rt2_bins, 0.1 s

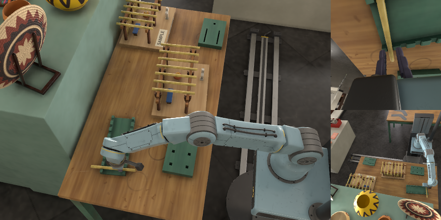R 733 147 60, 0 0 -100, 11 -99 0, 21. Base. Camera 453 585 1294, 11 -52 -85, -98 -19 0

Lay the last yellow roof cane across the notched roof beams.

0 130 128 121 128 128 128 181 128 128 128
